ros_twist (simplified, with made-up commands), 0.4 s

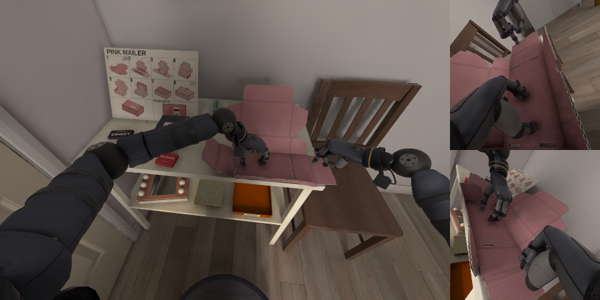R 542 -267 807, 23 38 -90, 60 67 44, 0, tips 21 44 80, 17 48 124, 6 44 74, -10 40 66, -22 38 60. L 537 -51 777, 0 0 -100, -31 95 0, 49, tips 15 -14 124, 23 -78 125, 6 -78 125, -10 -40 66, -21 -39 59. Base. Head 6 47. Camera 127 9 1273, 68 7 -73, 10 -99 0

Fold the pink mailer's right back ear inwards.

right_twist: {linear: {x: 0.002, y: -0.001, z: -0.001}, angular: {x: 0.00, y: 0.00, z: 0.00}}
right_gripper: {position: 0.000}
right_thumb: {thumb_x: 0.000, thumb_y: 0.000, thumb_z: 0.000}
right_index: {index_x: 0.000, index_y: 0.000, index_z: 0.000}
right_middle: {middle_x: 0.000, middle_y: 0.000, middle_z: 0.000}
right_ring: {ring_x: 0.000, ring_y: 0.000, ring_z: 0.000}
right_little: {little_x: 0.000, little_y: 0.000, little_z: 0.000}
left_twist: {linear: {x: -0.001, y: 0.000, z: -0.005}, angular: {x: 0.00, y: 0.00, z: 0.00}}
left_gripper: {position: 0.052}
left_thumb: {thumb_x: 0.000, thumb_y: 0.000, thumb_z: 0.000}
left_index: {index_x: 0.003, index_y: -0.007, index_z: 0.000}
left_middle: {middle_x: 0.000, middle_y: -0.004, middle_z: 0.001}
left_ring: {ring_x: 0.000, ring_y: 0.000, ring_z: 0.000}
left_little: {little_x: 0.000, little_y: 0.000, little_z: 0.000}
cmd_vel: {linear: {x: 0.000, y: 0.000}, angular: {z: 0.000}}
head: {pan: 0.00, tilt: 0.00}
